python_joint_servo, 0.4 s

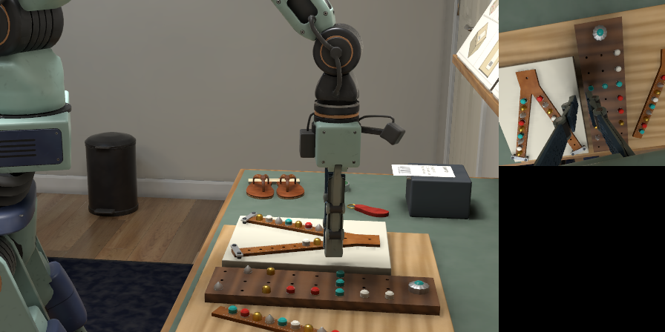R joints 42 46 12 96 -14 40 -10, 473 -288 76, 0 0 -100, -22 -98 0, 20. Torso joints 403. Base. Camera 119 -1340 498, 20 94 -27, 98 -21 0
arm.servo_j([0.733, 0.802, 0.215, 1.672, -0.244, 0.690, -0.170])
arm.gripper.move(0.020)
torso.move(0.403)
base.move(0.000, 0.000, 0.000)

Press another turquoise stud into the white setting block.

arm.servo_j([0.737, 0.852, 0.182, 1.597, -0.218, 0.704, -0.117])
